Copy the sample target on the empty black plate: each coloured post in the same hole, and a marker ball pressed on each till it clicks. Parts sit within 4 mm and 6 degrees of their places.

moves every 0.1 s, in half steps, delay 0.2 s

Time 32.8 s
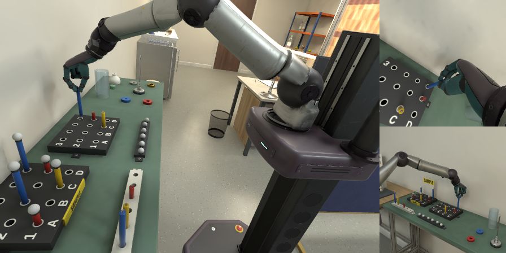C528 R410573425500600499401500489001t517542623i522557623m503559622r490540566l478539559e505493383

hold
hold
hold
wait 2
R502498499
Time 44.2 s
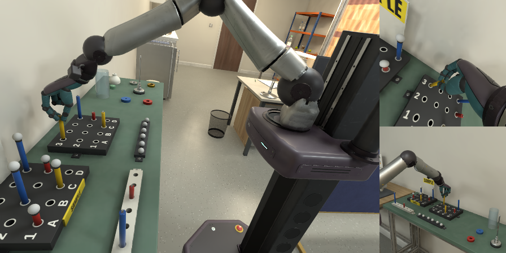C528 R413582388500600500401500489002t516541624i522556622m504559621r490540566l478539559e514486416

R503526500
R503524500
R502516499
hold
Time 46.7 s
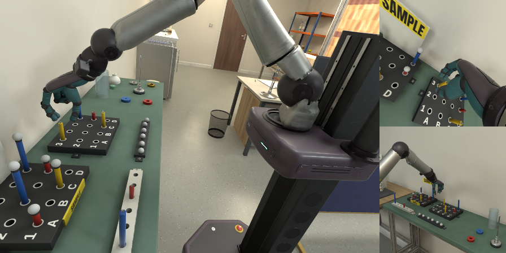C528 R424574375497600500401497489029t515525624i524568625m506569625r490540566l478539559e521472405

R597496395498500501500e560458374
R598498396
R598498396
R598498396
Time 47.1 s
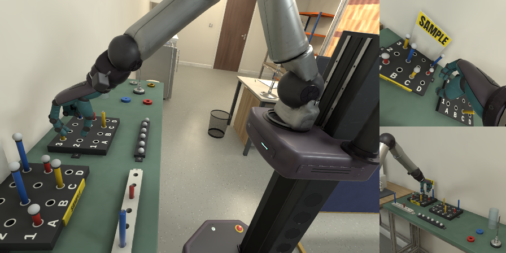C528 R442573355495600500401495489029t515525624i524568625m506569625r490540566l478539559e533460378

R597498395
R597498395
R597498395500500497500e564490442
R596498398502500496500e552490463
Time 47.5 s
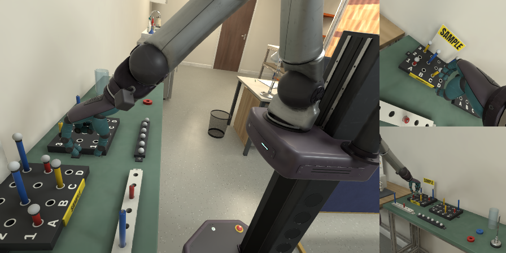C528 R455573340495600499401495489029t515525624i524568625m506569625r490540566l478539559e543458364

R596500398500500494500e540492476
R593506400502500493500e531498478
R581516414502500493500e522506473
R564524431500500494500
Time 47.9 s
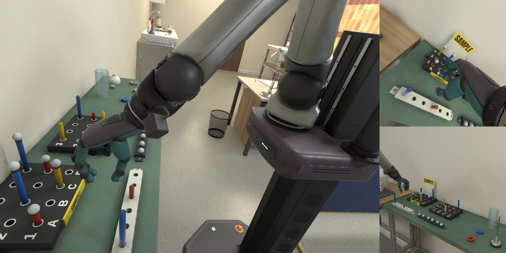C528 R471573322496600500401496489029t515525624i524568625m506569625r490540566l478539559e553456355

R541532459
R521534482
R507524496
hold
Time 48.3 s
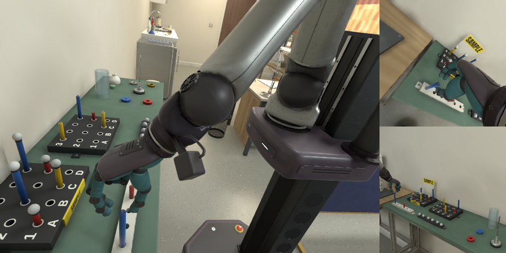C528 R483577309500600500401500489029t515525624i524568625m506569625r490540566l478539559e556459349

hold
hold
hold
hold
hold
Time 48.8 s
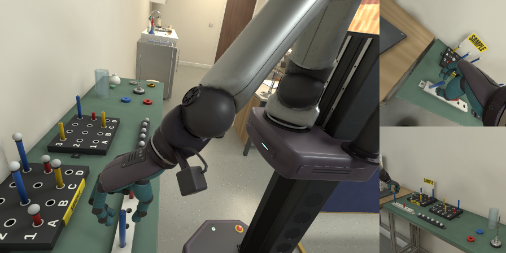C528 R483580309500600500401500489029t515525624i524568625m506569625r490540566l478539559e556460347

R501498504
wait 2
R501498504
R502498506
hold
R502498506
hold
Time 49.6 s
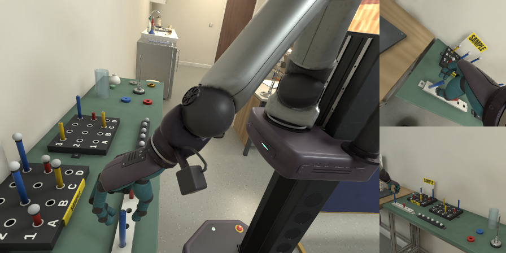C528 R483580309500600500401500489029t515525624i524568625m506569625r490540566l478539559e556459347

hold
hold
Rt501507500i498497500m498497501
Rt500507500i499494498m498494498
Rt500507500i499494499m499494498
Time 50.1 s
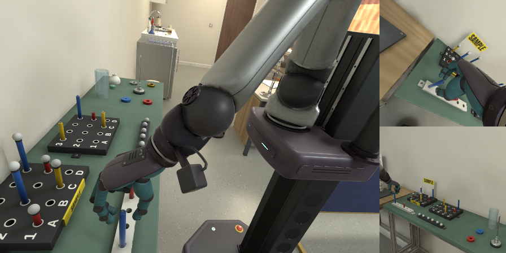C528 R483580310500600500401500489029t515525624i523568625m506569625r490540566l478539559e556459347

Rt500508499i500494498m500494497
Rt501508499i500494498m500494497
Rt501508499i499494498m500494497
Rt501508499i499494498m500494497
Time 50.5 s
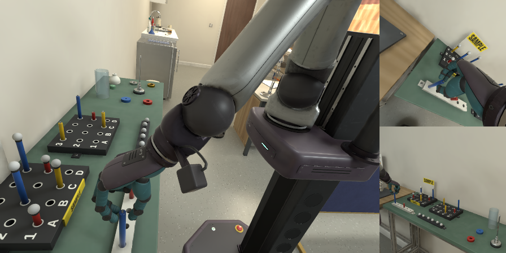C528 R483580310500600500401500489014t515533624i522562623m505562623r490540566l478539559e556459347

Rt501508499i499494498m500494497
Rt501510498
Rt500512496m500494497
Rt500513496
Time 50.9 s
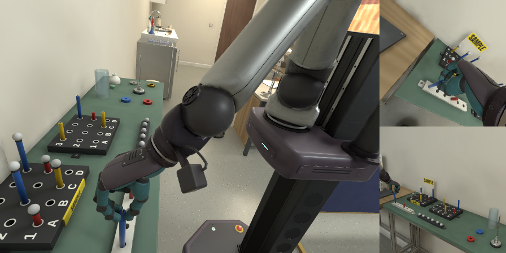C528 R483580310500600500401500489004t516538625i522557622m504557621r490540566l478539559e556459347

Rt499514495
Rt499515495
hold
R501488502
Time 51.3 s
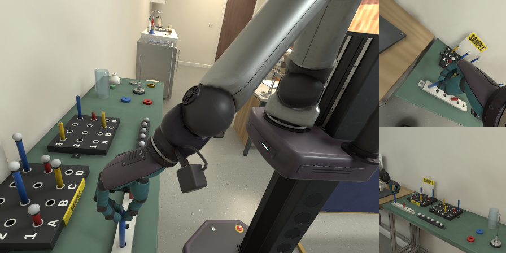C528 R483580310500600500401500489002t516540625i522557622m504557621r490540566l478539559e556459347

R503468500
R494452511
R479448537500500497500
R460456567
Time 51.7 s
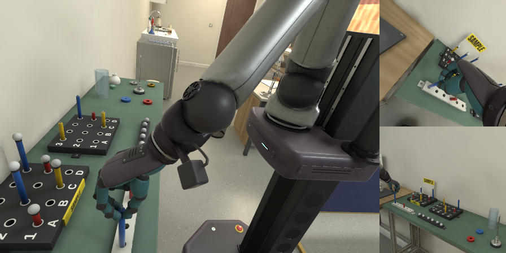C528 R483576310500600500401500489002t516541625i522557622m504558621r490540566l478539559e557457351

R441470594500500494500
R431480610501498492500
R425488618
R423490622
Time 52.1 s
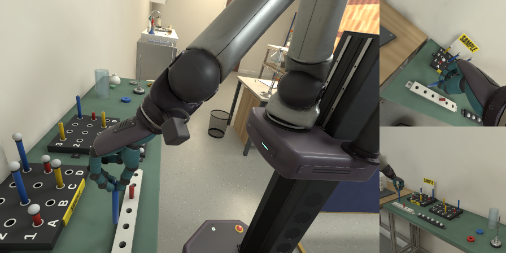C528 R476571320502600501401502489002t516541625i522557622m504558621r490540566l478539559e554455359

R425492624
R425492624
R425494624500500500500
R425494627
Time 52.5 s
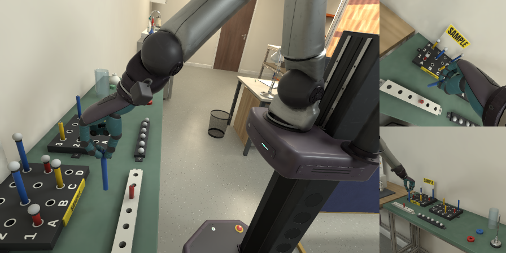C528 R462569343505600501401505489002t516541625i522557622m504558621r490540566l478539559e544454375

R426494625
R426492625
R425492624
R425492624e463536607
